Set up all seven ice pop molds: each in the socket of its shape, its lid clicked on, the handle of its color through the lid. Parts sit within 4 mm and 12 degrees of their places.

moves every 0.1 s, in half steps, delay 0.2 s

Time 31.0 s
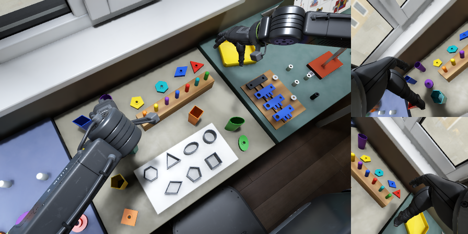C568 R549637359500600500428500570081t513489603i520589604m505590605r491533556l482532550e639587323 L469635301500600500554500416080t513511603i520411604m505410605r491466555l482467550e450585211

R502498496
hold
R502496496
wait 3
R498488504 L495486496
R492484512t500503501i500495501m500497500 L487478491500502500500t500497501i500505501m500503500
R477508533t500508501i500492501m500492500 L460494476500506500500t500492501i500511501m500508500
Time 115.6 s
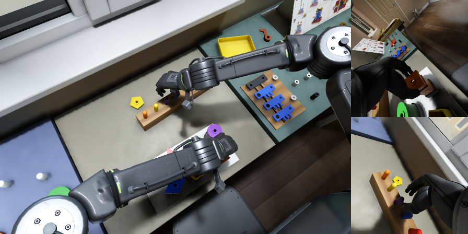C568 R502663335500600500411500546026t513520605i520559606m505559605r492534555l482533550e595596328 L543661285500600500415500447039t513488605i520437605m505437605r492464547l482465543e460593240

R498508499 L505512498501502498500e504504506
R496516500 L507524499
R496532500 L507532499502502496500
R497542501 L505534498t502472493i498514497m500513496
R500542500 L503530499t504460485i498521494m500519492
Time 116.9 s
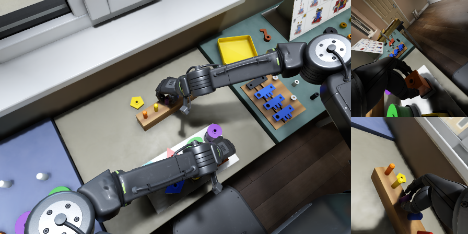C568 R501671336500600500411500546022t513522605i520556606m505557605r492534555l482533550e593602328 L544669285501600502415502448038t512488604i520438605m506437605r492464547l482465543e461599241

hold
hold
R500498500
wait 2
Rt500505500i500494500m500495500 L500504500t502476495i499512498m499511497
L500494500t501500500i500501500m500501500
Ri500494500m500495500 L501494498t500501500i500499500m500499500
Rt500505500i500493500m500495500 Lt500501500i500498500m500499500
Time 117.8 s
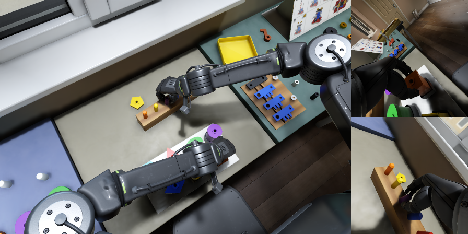C568 R501671336500600500411500546018t513524605i520554606m505554605r492534555l482533550e593602328 L544669285501600501415502448038t512488604i520437605m506437605r492464547l482465543e461599241

Rt500505500i500494500m500495500 L500496496t500501500i500498500m500498500
Rt500500499i500499499m500495500 L497498496t500501500i500497500m500497500
Rm500494500 L497498496t500506499i500492500m500491500r500500502l500501503
R503498499t501507498i499494498m500498499 L497496496t501505500i500492500r500501503
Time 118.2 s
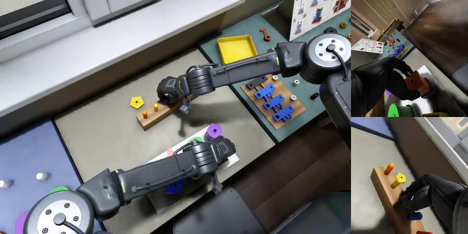C568 R501671336500600500411500546010t512527605i521549607m505549606r492534555l482533550e593602328 L543668285501600501415502448044t512491604i520435605m506435605r492464547l482465543e461599241

R501486498t501510498r500500498l500500498 L499482497t501503500m500495500r500502506l501502505
R501468498 L495466497i500497500m500498500l500500503
R501436498t500508499r500500497 L469448496500496500500t500501500i500498500m500498500r500500503
R503408499l501500498 L436442495500490500500t500501500i500498500r500500502l500500501
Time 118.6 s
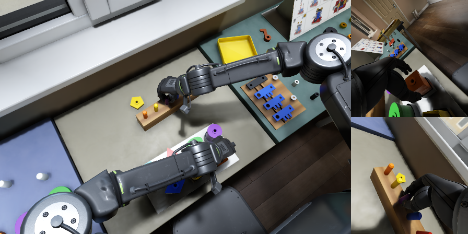C568 R501670336500600500411500546009t513527605i521548606m505548606r492534555l482533549e593602328 L543667285502600501415502448056t512496604i520427605m506427605r492466551l482466547e460598240

R504384495m500497498r500500498e517438497 L398454495500486500500r500500502l500500501
R510374489501496498500e522432495 L374474494499482502500e451482391
R528380476501486498500e539436497 L360490496497480501500l500500501e456498389
R551394460498476499500t503508498i498494498r500501499l500501499e561444499 L355496500497478501500r500500501l501501502
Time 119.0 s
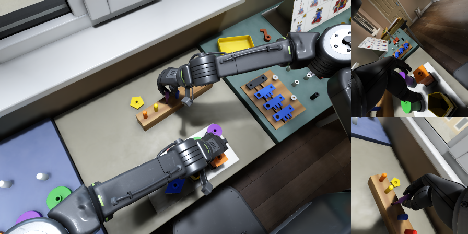C568 R502656336499600500411499546009t511527605i521548606m505548605r492534552l482533547e596595328 L532659284501600502417502444058t513497604i520425605m506425605r492466554l482466548e456592232

R576426444498468499500t503509497e583466503 L358500513497478501500
R595454433498460499500r500501499e597484503 L362504528499476502500
R605482427500456500500r500501499l500500499e604500502 L368506551499476502500
R608498426498454499500m500498499 L379508574499474502500
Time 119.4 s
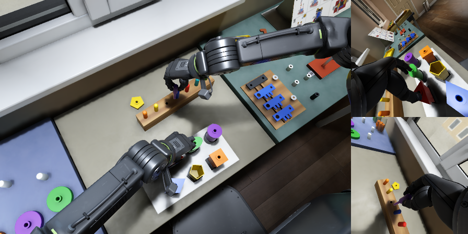C568 R509640330500600500406500534009t512527605i520548606m505548605r492534551l482534546e604585328 L509658285502600501425502434059t513497604i520425605m506425605r492466556l482467550e449593214

R606506425498454499500 L397510597499474502500
R600510428498456499500 L415514614499474502500
R580508441498464499500 L434514626501476503500e525514590
R560506456498474499500 L446516634501478503500e535518606
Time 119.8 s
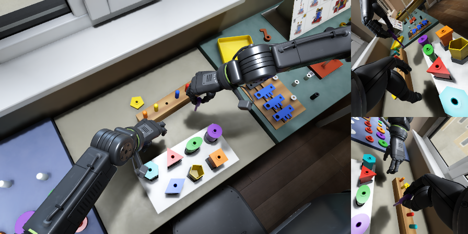C568 R526639318500600501401500510009t512527605i520548606m505548605r492535550l482534545e621586328 L490660297502600500435501424059t513497604i520425605m506425605r492466556l482467550e448596212

R534504472 L452514639501478503500e545520613
L457520639501478503500
L458534635501480503500
R502502496498498499500 L464552625503480504500
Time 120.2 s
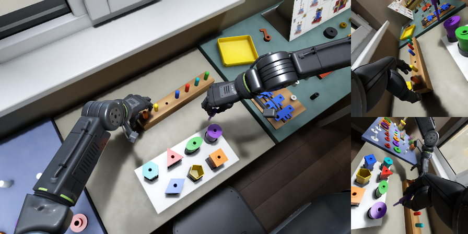C568 R535640311500600501400500496009t512527605i520548606m505548605r492535550l482534545e631588326 L480662318501600499444500417059t513497604i520425605m506425605r492466556l482467550e453599227

L472580602503484504500
L482600574504488502500
L491598542502492501500
L497580519
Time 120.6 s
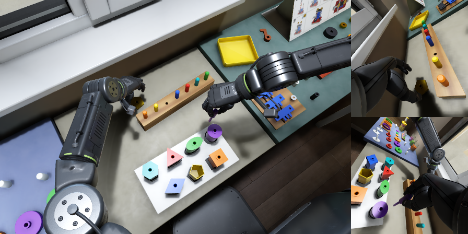C568 R535640311500600500400500495009t512527605i520548606m505548605r492535550l482534545e632588326 L474671338501600499453500412059t513497604i520425605m506425605r492466556l482467550e463607245

L502550505
hold
R501498498
hold
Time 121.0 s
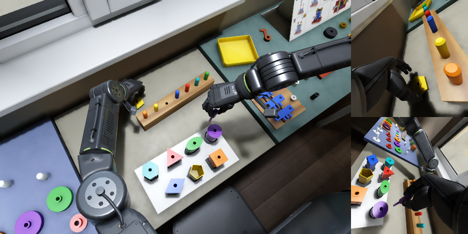C568 R536640311500600500400500495009t512527605i520548606m505548605r492535550l482534545e632588326 L473683342501600500455500411059t513497604i520425605m506425605r492466556l482467550e471618251

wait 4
R500500496 L502496496
hold
hold
hold
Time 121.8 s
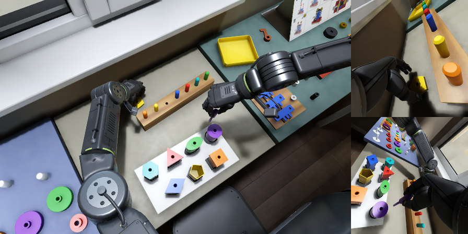C568 R536640311500600500400500495009t512527605i520548606m505548605r492535550l482534545e632588326 L473683342500600500455500411059t513497604i520425605m506425605r492466556l482467550e472619252

R509504491497500501500 L499512497
R517512484496500500500 L496526498t500496500i500503500m499503500
R527518477491500500500 L496538498t500491500i500508500m499508500
R529522476491500500500 L498540499t500498500i500501500m500503500
R523518480491500500500 L501530498t500493500i499503500m500503500r500500498l500500499
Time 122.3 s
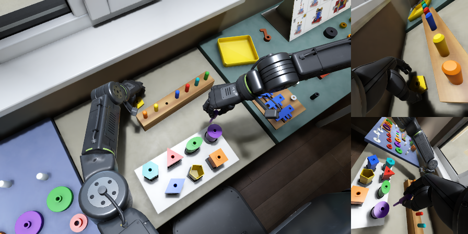C568 R536641310500600499400500495009t512527605i520548606m505548605r492535550l482534545e633589326 L473685342500600500455500411058t513496604i520426605m506426605r492466556l482467550e473620252

R513514486 Lt500498500i500502500m500502500r499500500l500501500
R504510493 Lt500495500i500505500m500505500l500501500
R500510496 Lt500496500i500505500m500505500r500500501
R499512497 Lt500501500i500499500m500502500
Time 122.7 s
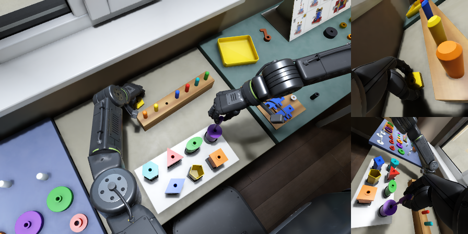C568 R540644307500600494400499495009t512527605i520548606m505548605r492535550l482534545e636592325 L472691342500600500455500411046t513489604i520430605m505431605r492466555l482467550e476624254

R501514498 Lt500495500i500501500r500500499l500499499
R501516498 Lt501493500i500502500r500500497l501499498
R501518498 Li500503500m500502500
Li499504499m500503499l501500498
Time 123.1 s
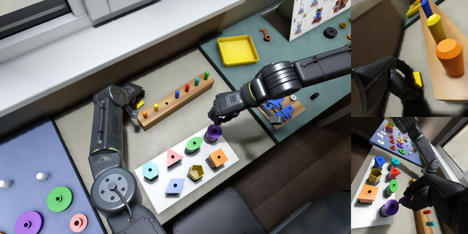C568 R540646307500600493400499495009t512527605i520548606m505548605r492535550l482534545e636593326 L472691342500600500455500411045t512490604i520431605m505433605r492466555l482468550e476624254

R499508497 Lt500494499m500504499r500500498l500500498
Lr500500498l500500498
Li500503500r500500498
hold
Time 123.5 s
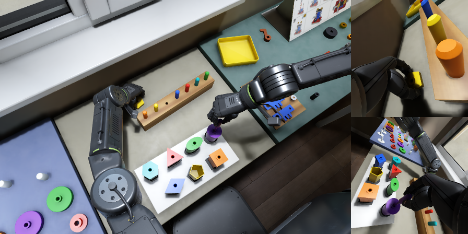C568 R540649307500600493400500495009t512527605i520548606m505548605r492535550l482534545e636594326 L472691342500600500455500411043t513488605i520432605m505433605r492466553l483467547e476624254

hold
R501512498e497498501 Lr500499499l500499499
R501526498
R501544498
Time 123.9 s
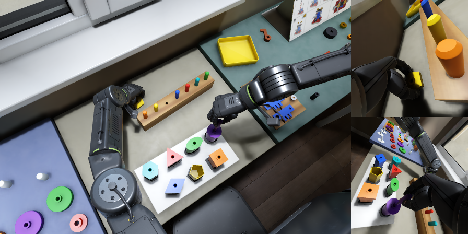C568 R540649307500600493400500495009t512527605i520548606m505548605r492535550l482534545e636594326 L472691342500600500455500411043t513488604i520432605m505433605r492466551l482467546e476624254

R502556496
R502552496
R502542496
hold
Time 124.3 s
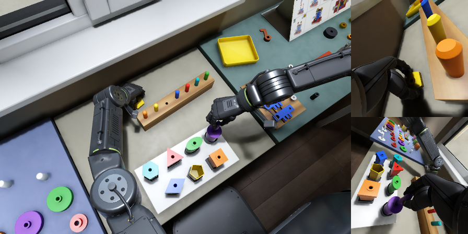C568 R540655307500600493400500495009t512527605i520548606m505548605r492535550l482534545e635595326 L472691342500600500455500411043t513488604i520432605m505433605r492465550l482466545e476624254

R499510497
hold
hold
hold
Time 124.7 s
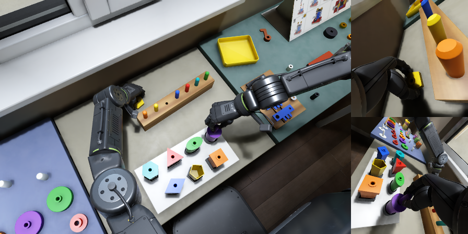C568 R540660307500600493400500495009t512527605i520548606m505548605r492535550l482534545e634598327 L472691342500600500455500411043t513488604i520432605m505433605r492465550l482466545e476624254

Rt502506499i499495499m500499500 Lt500490499i499506500m500505499
Rt501502500i500498500 Lt501477495i498512498m500511497
Rt500499500i500501500m500501500 Lt503463488i498519497m500518495r500499499
Rt500499500m500501500 Lt504458484i498522495m500520493r500499498l500499499
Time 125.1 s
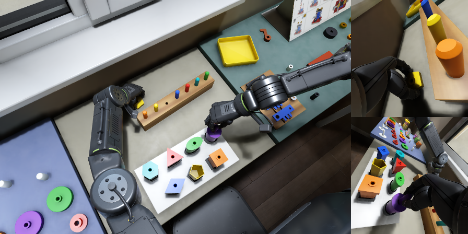C568 R540660307500600493400500495009t512527605i520549606m505549605r492535550l482534545e634598327 L472691342500600500455500411042t513488604i520432605m505433605r492465550l482466545e476624254

Rt500498499i499502499m500502499 Lm500521493l500499498
Rt500498500i500503500m500503500 Lt504462486i497521495m500520494r499499498
Rt500495500i500507500m500506500r500500501l500500501 Lt504467489i496518496m500517495
Rt500493500i500509500m500508501r500499502 Lt503474493i497514498m500514497l500500499
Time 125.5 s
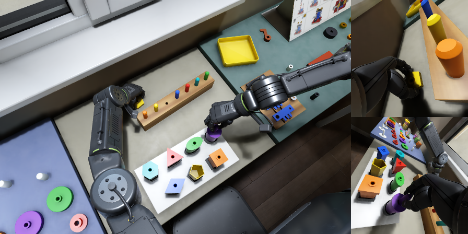C568 R540660307500600493400500495013t512525605i520550606m505550605r492535550l482534545e634598327 L472691342500600500455500411039t512486604i522434605m505434605r492465548l482465544e476624254

Rt500496500i500507499m500507500r500499504l500500502 Lt503480496i497511499m501510498r500500499
Rm500504500l500500502 Lt502485497i498508499m501508498
Rr500499502l500500502 Lt502489498i498507499m501506498
Rr500500502 Lt501490499i498506499m501506499
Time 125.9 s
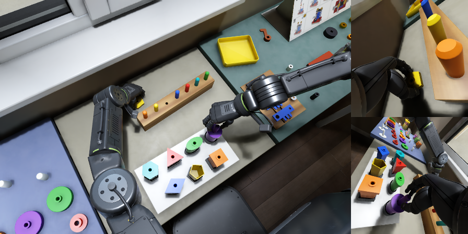C568 R540660307500600493400500495026t512519605i520559606m505558605r492534553l482534547e634598327 L472691342500600500455500411041t513487604i521433605m505434605r491464547l482465543e476624254

Rl500499502 Lt501485498i498508499m500507499
Ri500499500 Lt501477495i498512498m500511497
L502494496t503466490i498517497m500516496e503492504
L502482496t503465489i498518497m500516495
